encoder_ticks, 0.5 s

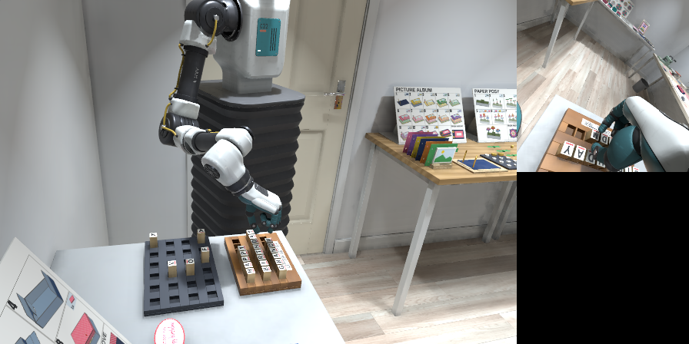R joints 3 19 105 52 -83 -53, 410 -221 63, 2 4 -100, 49 87 4, 8, tips 16 30 123, 16 63 124, 6 44 73, -10 40 65, -21 39 59. Torso joints 460. Base. Camera 1031 -716 578, -73 55 -41, 57 82 7
2080,2264,3243,2635,1100,1447,8,16,30,123,16,63,124,6,44,73,-10,40,65,-21,39,59,460,0,0,2048

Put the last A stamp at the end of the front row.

1816,2355,3431,2372,1378,1991,4,15,35,123,16,60,124,6,43,72,-10,40,64,-21,39,58,460,0,0,2048
